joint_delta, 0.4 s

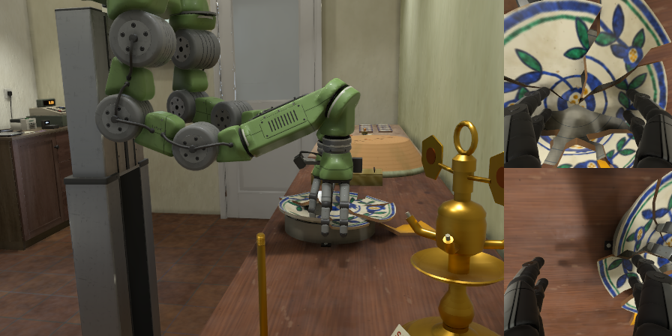R joints -2 -19 75 57 65 -150 -22, 477 -174 85, -1 6 -100, 6 100 5, 126, tips 19 -73 147, 18 73 146, -18 73 147, -18 -73 147. L joints -28 -13 80 33 43 -134 -33, 461 24 53, -2 14 -99, 33 94 13, 114, tips 19 65 147, 18 -65 146, -18 -65 146, -18 65 147. Torso joints 729. Base. Camera 456 -1171 392, -16 97 -19, 99 15 -3

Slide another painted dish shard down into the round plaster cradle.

R470752310421473531236499i500499501m500500500r500501500 L502500496500500503497501t500500500i500499500m500501500r500500500 B500500500
